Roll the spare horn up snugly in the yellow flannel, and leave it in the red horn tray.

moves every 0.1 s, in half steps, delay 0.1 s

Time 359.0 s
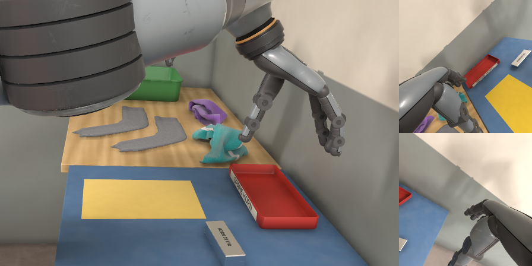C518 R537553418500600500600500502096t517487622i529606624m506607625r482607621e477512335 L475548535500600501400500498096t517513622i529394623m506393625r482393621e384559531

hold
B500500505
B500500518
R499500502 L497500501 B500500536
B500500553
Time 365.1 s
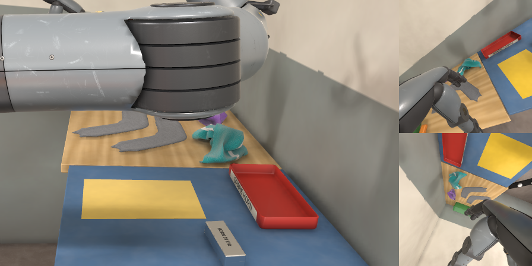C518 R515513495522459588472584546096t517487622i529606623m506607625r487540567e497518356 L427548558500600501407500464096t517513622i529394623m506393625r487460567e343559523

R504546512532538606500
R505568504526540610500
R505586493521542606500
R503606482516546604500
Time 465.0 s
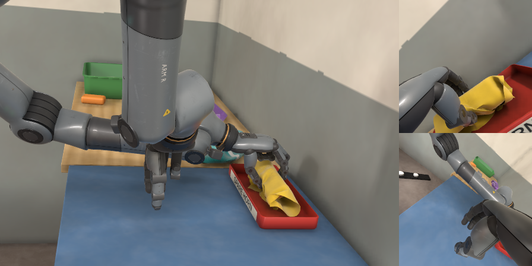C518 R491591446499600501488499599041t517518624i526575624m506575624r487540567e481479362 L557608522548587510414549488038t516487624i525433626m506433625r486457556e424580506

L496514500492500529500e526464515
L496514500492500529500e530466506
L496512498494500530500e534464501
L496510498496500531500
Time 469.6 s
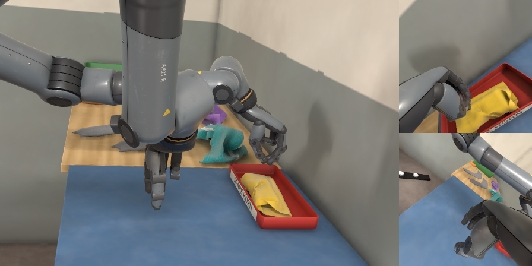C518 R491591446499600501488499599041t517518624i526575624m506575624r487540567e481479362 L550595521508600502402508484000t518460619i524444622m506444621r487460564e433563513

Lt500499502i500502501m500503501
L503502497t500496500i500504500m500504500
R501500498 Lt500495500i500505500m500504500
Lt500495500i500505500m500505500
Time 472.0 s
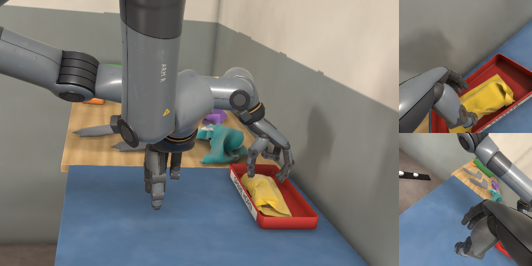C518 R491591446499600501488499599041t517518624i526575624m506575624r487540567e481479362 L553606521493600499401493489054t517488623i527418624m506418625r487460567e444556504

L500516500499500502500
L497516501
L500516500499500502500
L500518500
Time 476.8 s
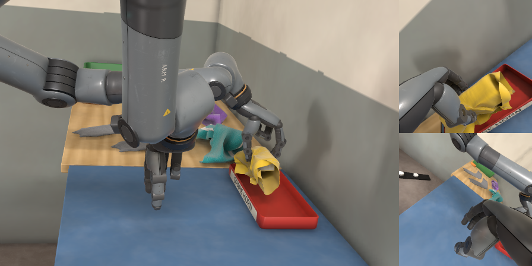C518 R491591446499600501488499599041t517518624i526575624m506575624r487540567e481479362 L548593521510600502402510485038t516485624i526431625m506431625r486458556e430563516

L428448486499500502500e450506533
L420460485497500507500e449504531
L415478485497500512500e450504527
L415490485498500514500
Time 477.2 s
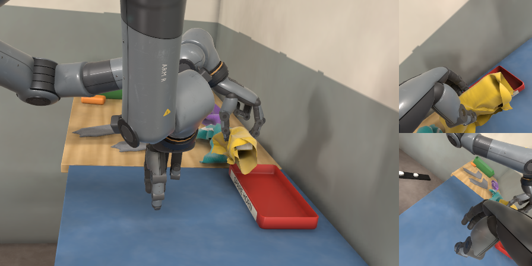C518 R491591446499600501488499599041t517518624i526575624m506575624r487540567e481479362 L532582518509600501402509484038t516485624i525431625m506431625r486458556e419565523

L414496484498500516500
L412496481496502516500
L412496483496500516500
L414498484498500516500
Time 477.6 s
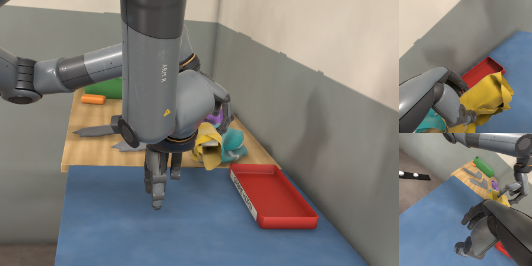C518 R491591446499600501488499599041t517518624i526575624m506575624r487540567e481479362 L513581515499600500401499485038t516485624i526431625m506431625r486458556e407567528

L418502484497500518500
L426502485495502517500
L430504486496502516500
L432506487498500516500
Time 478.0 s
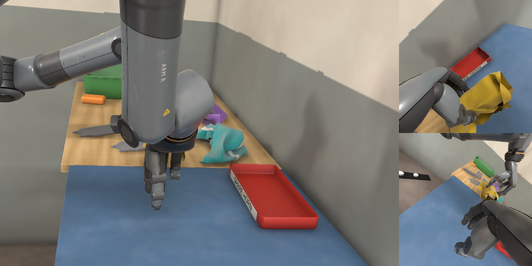C518 R491591446499600501488499599041t517518624i526575624m506575624r487540567e481479362 L495581512488599498402488485038t516485624i526431625m506431625r486458556e397568531

L431508489498500516500
L432508487498500516500
L432508487498500516500
L434508488497500514500
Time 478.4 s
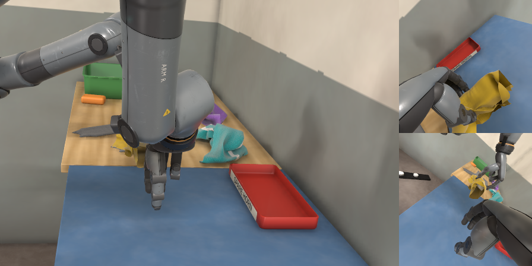C518 R491591446499600501488499599041t517518624i526575624m506575624r487540567e481479362 L479584509477597497404477485038t516485624i526431625m506431625r486458556e387568532

L440508488497500514500
L450506490497500512500
L468504493499500508500
L486500497
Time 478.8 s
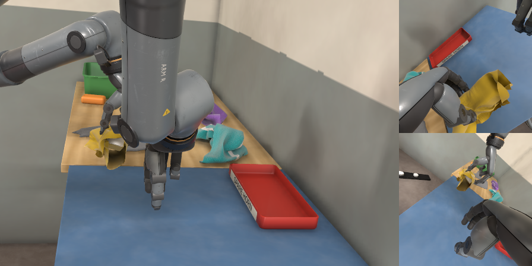C518 R491591446499600501488499599041t517518624i526575624m506575624r487540567e481479362 L466586507468595495407468486038t516485624i526431625m506431625r486458556e379568532

hold
hold
hold
hold
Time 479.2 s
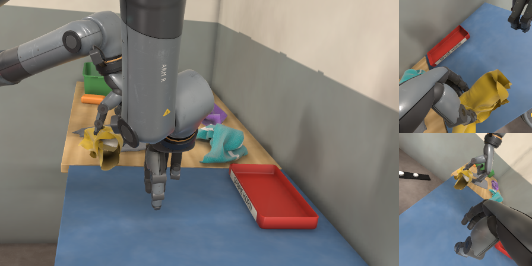C518 R491591446499600501488499599041t517518624i526575624m506575624r487540567e481479362 L464586507466594495407466486038t516485624i526431625m506431625r486458556e378568532

hold
hold
hold
L509518499502500496500
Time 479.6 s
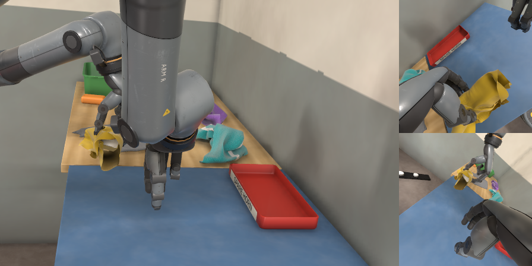C518 R491591446499600501488499599041t517518624i526575624m506575624r487540567e481479362 L464586506466594494407466486038t516485624i526431625m506431625r486458556e378568532

L514538502502500490500
L516548502503500488500
L514552502503500488500t502484495i499510498m500508498
L514556502503500488500i499506500m500504500
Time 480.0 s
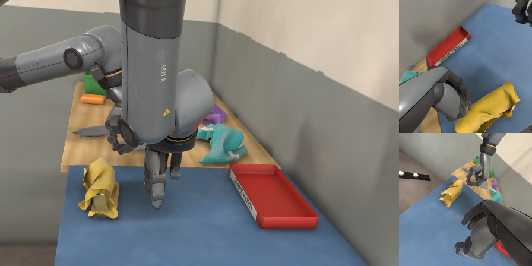C518 R491591446499600501488499599041t517518624i526575624m506575624r487540567e481479362 L467594507473596496405473485000t518457618i524445621m506445620r486458556e375570530

L516552502503500488500t499512506i500495503m500496505r500502511
L510530502501500492500t499510505i500498502m500497504
L502508501t499506504i500500502m500500503r500501508
Lt499498502m500504501
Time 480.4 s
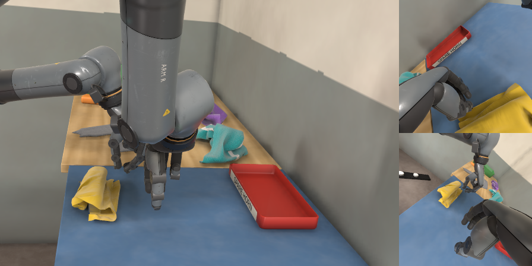C518 R491591446499600501488499599041t517518624i526575624m506575624r487540567e481479362 L470603507479598497403479485006t517465623i524443624m506444624r487460566e372573528

L500500500i500505500m500505500
Lt500494500
R500496500 Lt501494498i500503499m500502499
R500490500e500490500 L500500500t502485495i499507497m500507497r500500498e497492497
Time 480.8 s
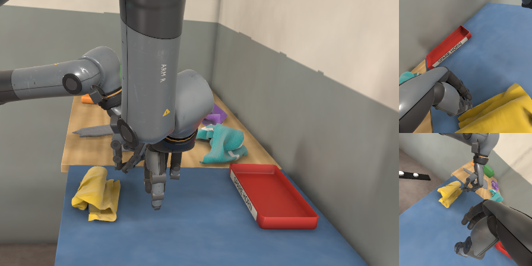C518 R491591446499600501488499599041t517518624i526575624m506575624r487540567e481479362 L470603507479598497403479485000t517461624i524448625m506449624r487460567e371573527

R500482500e503482499 Lt503479491i499511495m500510495r500500497e495484496
R500474500e503474499 L498502499t501488496i499507498m500505498r500500497e494478493
R500468500e501468498 Lt501498499i500502499m500499500r500500497e492476493
R500464500e501466498 Li500502499r500500497e492472493
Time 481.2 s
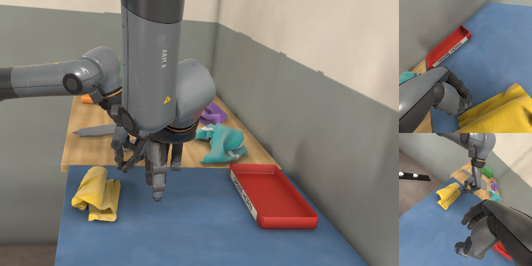C518 R491586446499600501488499599041t517518624i526575624m506575624r487540567e481475362 L470603507479598497403479485000t517458623i524448625m506451624r487460564e371570527

R500464500e501464498 Lt500499499i500502499r500500497e494472493
R501468498e501466498 Li500502500r500499498e495474491
R498472499e500470500 L500498500e497478492
R500476500e500478500 Lr500499500e496482494
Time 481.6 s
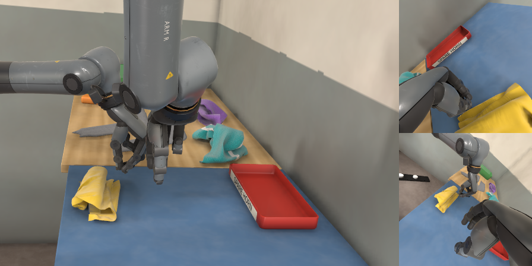C518 R491579446499600501488499599041t517518624i526575624m506575624r487540567e481467362 L470603507479598497403479485000t517459623i524448625m506450624r487459560e369564525

R500486500e500486500 Li500502499m500501500r500500501
R500494500e500494500
Lt501497500i500502499
hold
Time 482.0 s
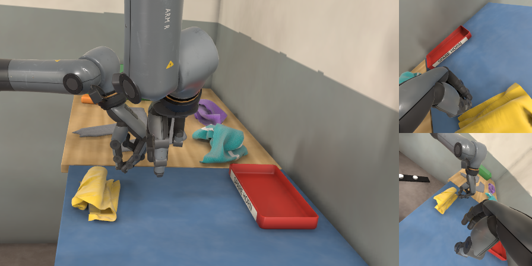C518 R491576446499600501488499599041t517518624i526575624m506575624r487540567e481464362 L470603507479598497403479485000t517460623i524448625m506451624r487459561e369561524

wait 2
L491500496501502498500i500501499m500499500
L481500492500504494500t500508501i501491502m500489502r500500502
L475500492500504494500t500524501i502480502m500478502r500501504
L475498492500504494500t500533500i503471500m500469500r500501505
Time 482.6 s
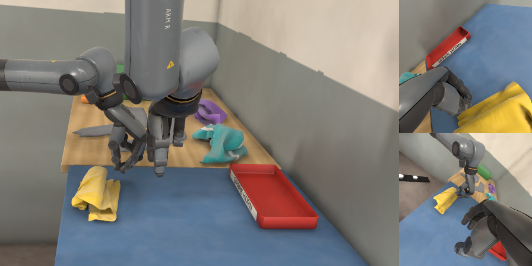C518 R491576446499600501488499599041t517518624i526575624m506575624r487540567e481464362 L469603507481598497403481486000t517460624i524446625m506447624r487459562e366561524

L477500493500504494500t500527499i502479499m500478499
L479500494500504494500t500515499i502483498m500483499
L479502494500504494500
L479502494500504494500
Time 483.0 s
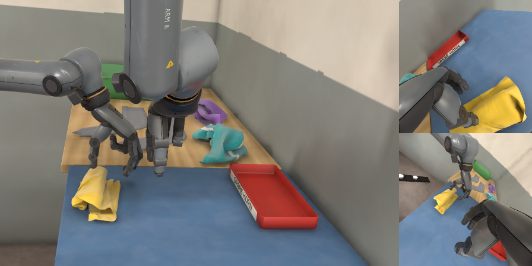C518 R491576446499600501488499599041t517518624i526575624m506575624r487540567e481464362 L464603505486599498402486489060t517493624i527417625m506417625r487460566e358559522

L479504494502504494500
L481506492501504492500
L483510493501504492500
L484512496500502494500
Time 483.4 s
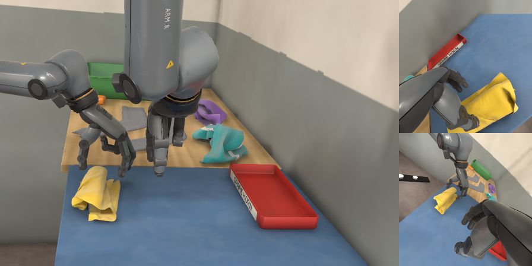C518 R491576446499600501488499599041t517518624i526575624m506575624r487540567e481464362 L459604504491600499401491492067t517495624i527412624m506412625r487460566e351558520

L486512497500502494500
L486512497500502494500
L487514495500502496500
L491516496500502496500
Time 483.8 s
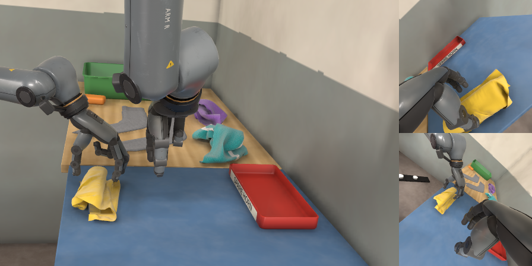C518 R491576446499600501488499599041t517518624i526575624m506575624r487540567e481464362 L456607503496600500400496494067t517495624i527412624m506412625r487460566e345557517

L494516498
L496516500501500498500
L500510500
hold
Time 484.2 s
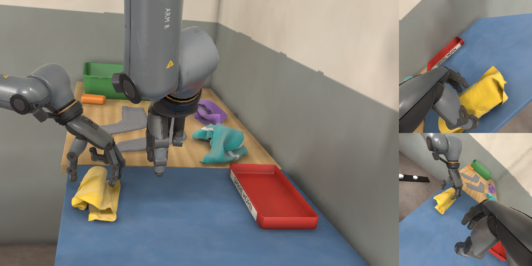C518 R491576446499600501488499599041t517518624i526575624m506575624r487540567e481464362 L455610503499600500400499495067t517495624i527412624m506412625r487460566e342557515

L500500500
hold
L500502500
L498510499500500496500
L498520499501500492500
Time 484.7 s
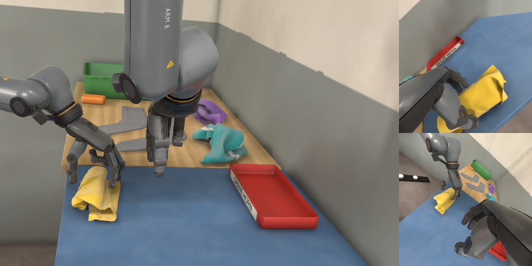C518 R491576446499600501488499599041t517518624i526575624m506575624r487540567e481464362 L455611503499600500400499495067t517495624i527412624m506412625r487460566e342558514

L496526498502500490500
L498522499500500489500
L497514501500500494500
hold
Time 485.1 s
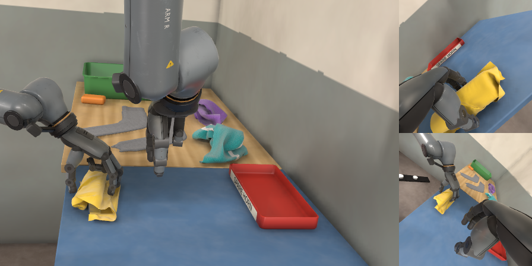C518 R491576446499600501488499599041t517518624i526575624m506575624r487540567e481464362 L455616503506600500400506495067t517495624i527412624m506412625r487460566e339559510

hold
hold
Lt500495500i499506500m500505500
hold
Lt500495500i499506500m500505500
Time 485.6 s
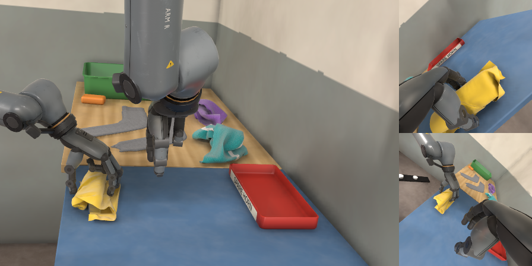C518 R491576446499600501488499599041t517518624i526575624m506575624r487540567e481464362 L455616503507600500400507495061t517493624i527415624m506415625r487460566e339560509

Lt500496500i499506500m500505500
Lt500496500m500505500
Lt500496500i500505500m500505500
Lt500496500i500505500m500505500
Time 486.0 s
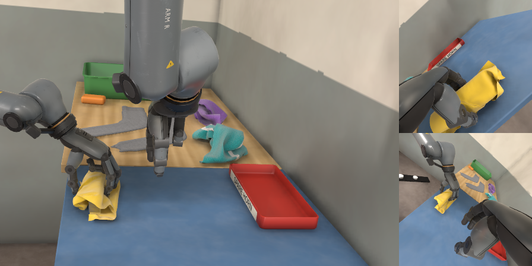C518 R491576446499600501488499599041t517518624i526575624m506575624r487540567e481464362 L455616503507600500400507495050t517487624i526422624m506421625r487460566e339560509

Lt500496500m500505500
Lt500496500i500505500m500505500
Lt500496500i500505500m500505500
Lt500496500m500505500
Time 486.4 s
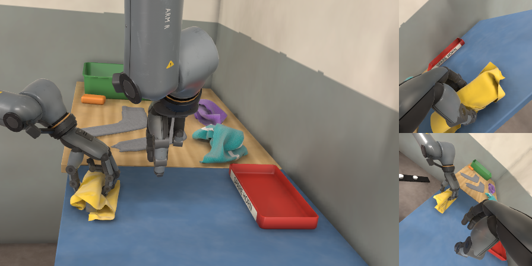C518 R491576446499600501488499599041t517518624i526575624m506575624r487540567e481464362 L455616503507600500400507495040t517483624i526427625m506427625r487460566e339560509

Lt500496500i500505500m500505500
Lt500495500i500505500m500506500
Lt500495500i500505500m500506500
Lt500495500i500505500m500506500
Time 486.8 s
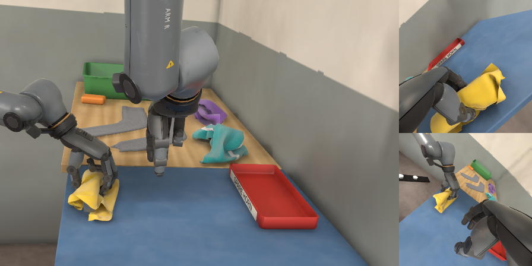C518 R491576446499600501488499599041t517518624i526575624m506575624r487540567e481464362 L455616503507600500400507495029t517478624i525432625m506433625r487460566e339560509

Lt500495500i500505500m500506500
Lt500494500i499506500m500507499
Lt500496500i499507500m500508499
Lt500497499i499508499m500503498
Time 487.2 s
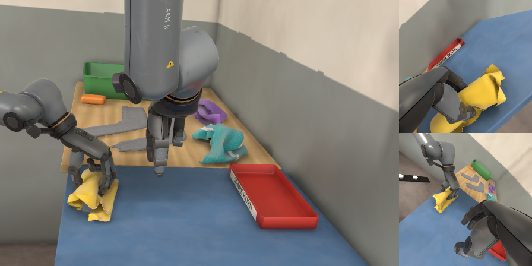C518 R491576446499600501488499599041t517518624i526575624m506575624r487540567e481464362 L455616503507600500400507495025t517477625i525435626m506436626r487460566e339560509

Lt500489498i499506498m500506497
Lt501478494i499510496m500510495r500500498
Lt503469491i499515495m500515494r500500497
Lt503467489i499517494m500516493r500500497
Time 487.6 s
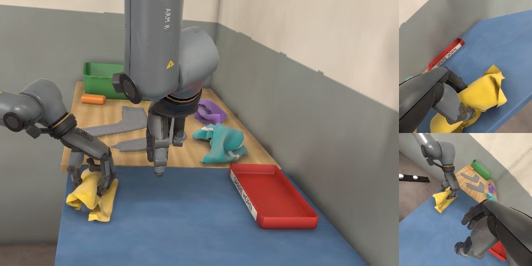C518 R491576446499600501488499599041t517518624i526575624m506575624r487540567e481464362 L455616503507600500400507495025t516478624i525436625m506437625r487460565e339560509

Lr500500497
Lr500500497
Lr500500497
Lr500500497
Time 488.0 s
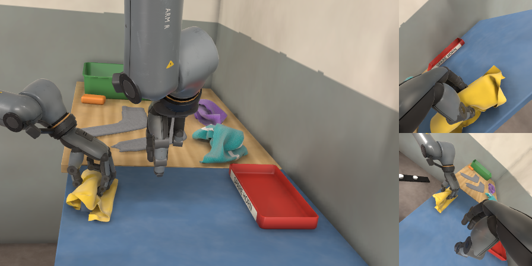C518 R491576446499600501488499599041t517518624i526575624m506575624r487540567e481464362 L455616503507600500400507495024t516477624i525436626m506437626r487460561e339560509

L500494500
L503484499r500499498
L506476500r500499498
L508472501
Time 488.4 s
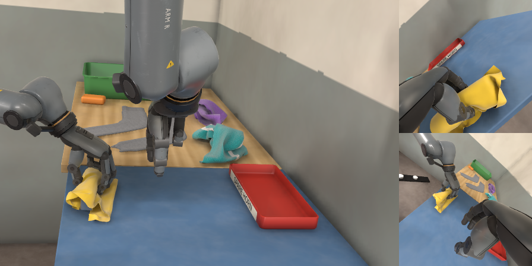C518 R491576446499600501488499599041t517518624i526575624m506575624r487540567e481464362 L455615503506600500400506495024t516477624i525436626m506437626r487459558e339559510

L510470502r500499499
L512472503499498502500
L514472502r500499499
L514474503499498502500
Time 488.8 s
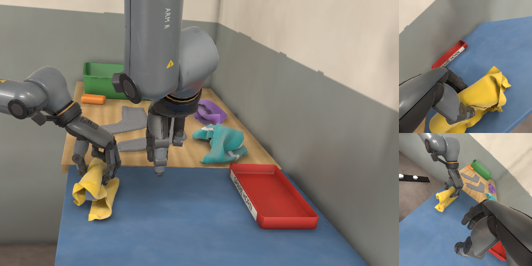C518 R491576446499600501488499599041t517518624i526575624m506575624r487540567e481464362 L457609503506600500400506494024t516477624i525436626m506436626r487458557e341559512

L512480503
hold
hold
hold
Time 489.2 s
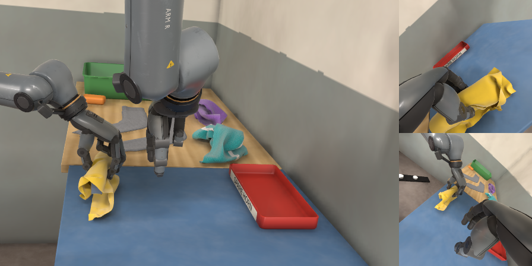C518 R491576446499600501488499599041t517518624i526575624m506575624r487540567e481464362 L459606503505600500400505494024t516477624i525436626m506436626r486458556e343559514

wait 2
L518498503500498511500
L538496507499496519500
L546496508497496523500
L546498508497496523500
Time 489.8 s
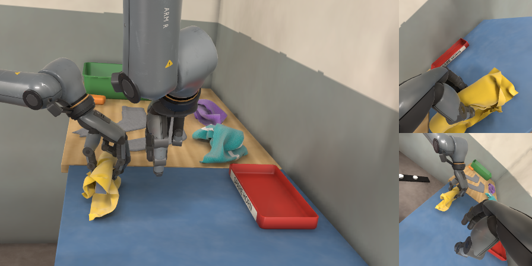C518 R491576446499600501488499599041t517518624i526575624m506575624r487540567e481464362 L463606504498600500400498492024t516477624i525436626m506436626r486458556e351560518

L545500507498496525500
L543502507498496527500t504468490
L545504507497498529500
L545506507497498529500
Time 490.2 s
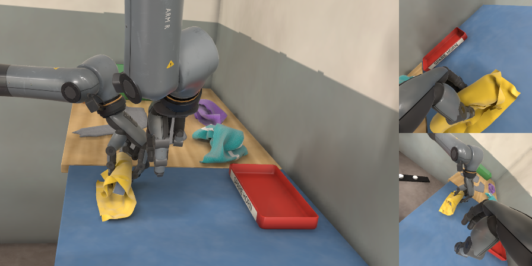C518 R491576446499600501488499599041t517518624i526575624m506575624r487540567e481464362 L472607506479598497403479489024t516477624i525436626m506436626r486458556e370563523

L545508507495496528500
L543510507496496526500
L539510505498498527500
L537510504498498527500
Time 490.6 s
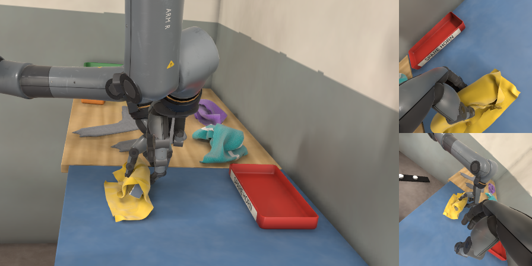C518 R491576446499600501488499599041t517518624i526575624m506575624r487540567e481464362 L481609508458591494410458488024t516477624i525436626m506436626r486458556e390564524

L534510505496498526500
L533512505496500526500
L531512504496500524500
L526510504498498521500
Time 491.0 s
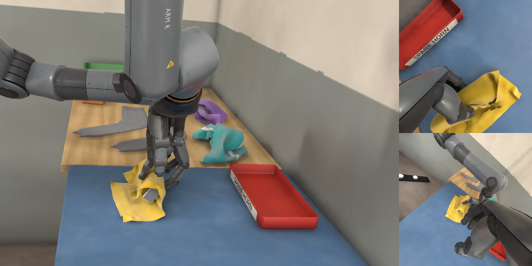C518 R491576446499600501488499599041t517518624i526575624m506575624r487540567e481464362 L488612509440579491421439488024t516476624i525436626m506436626r486458556e408562521

L516504502m500517492
L504498500499500502500
hold
hold
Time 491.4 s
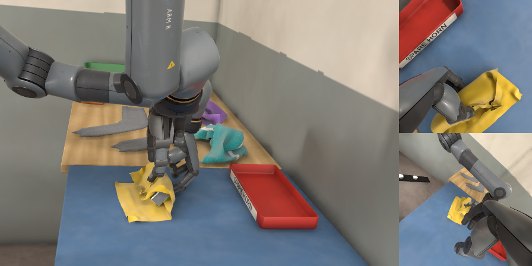C518 R491576446499600501488499599041t517518624i526575624m506575624r487540567e481464362 L492613509432573489428431489024t516476624i525436626m506436626r486458556e417560517

hold
hold
hold
L500498500
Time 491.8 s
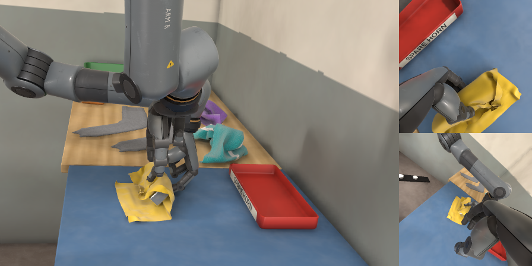C518 R491576446499600501488499599041t517518624i526575624m506575624r487540567e481464362 L491613509433573489428432489024t516476624i525436626m506436626r486458556e416560518

hold
hold
hold
hold
hold
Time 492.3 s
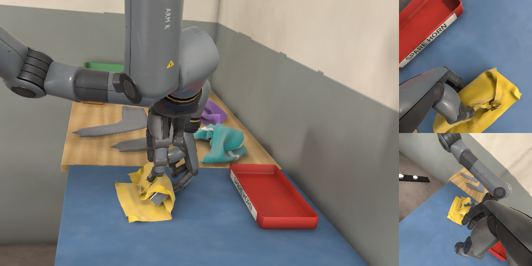C518 R491576446499600501488499599041t517518624i526575624m506575624r487540567e481464362 L491613509433573489428432489024t515476624i525436626m506436626r486458556e416560518

hold
hold
hold
hold
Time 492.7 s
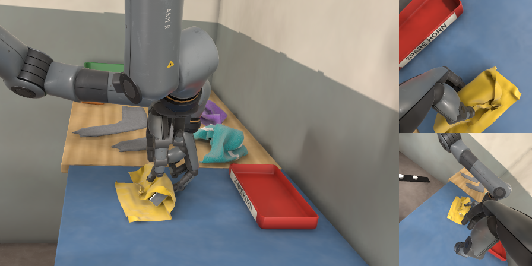C518 R491576446499600501488499599041t517518624i526575624m506575624r487540567e481464362 L491613509433573489428432489024t515476624i525436626m506436626r486458556e416560518

hold
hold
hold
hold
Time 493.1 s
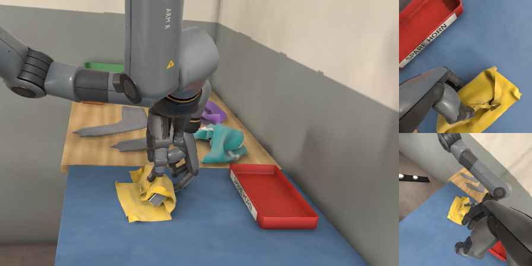C518 R491576446499600501488499599041t517518624i526575624m506575624r487540567e481464362 L492613509433573489428432489024t515477624i525436626m506436626r486458556e416560518

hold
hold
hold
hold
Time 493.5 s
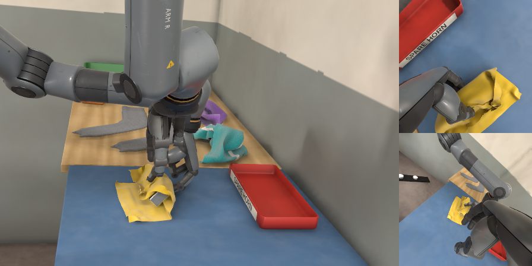C518 R491576446499600501488499599041t517518624i526575624m506575624r487540567e481464362 L492613509433573489428432489024t515477624i525436626m506436626r486458556e416560518

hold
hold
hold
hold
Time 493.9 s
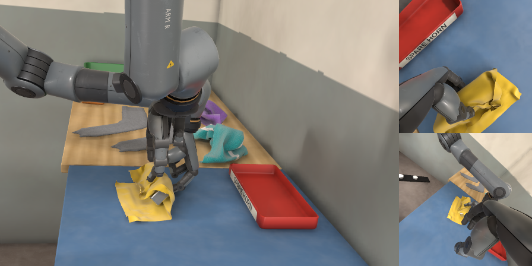C518 R491576446499600501488499599041t517518624i526575624m506575624r487540567e481464362 L492613509433573489428432489024t515477624i525436626m506436626r486458556e416560518

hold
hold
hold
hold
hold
